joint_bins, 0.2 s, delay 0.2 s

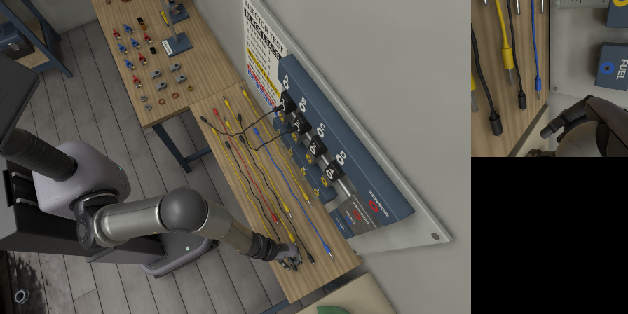R joints 128 19 -24 108 10 34 -51, 474 -460 883, -1 -67 -74, 100 -1 0, 9, tips 13 24 105, 13 54 105, 5 37 62, -8 34 55. Torso joints 776. Base. Camera 375 -426 1819, 10 38 -92, 89 -45 -8

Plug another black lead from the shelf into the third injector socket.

120 128 131 123 130 129 128 28 128 128 128 128 128 128 128 128 128 128 128 128 128 128 128 128
